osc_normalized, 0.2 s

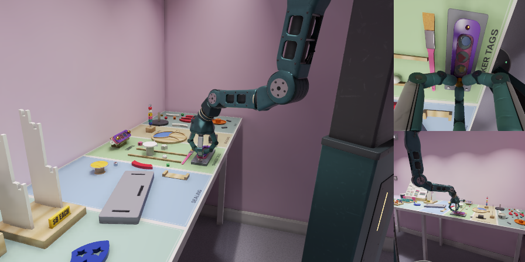R 427 34 28, 0 0 -100, -97 -22 0, 12, tips 0 -14 136, 13 7 136, -12 7 136. Base. Camera -318 661 428, 74 -60 -30, -62 -78 3

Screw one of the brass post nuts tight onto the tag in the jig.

[-0.001, 0.001, 0.007, 0.000, 0.000, 0.060, 0.81, 0.000, -0.007, 0.003, 0.006, 0.003, 0.003, -0.006, 0.003, 0.003, 0.000, 0.000, 0.000]
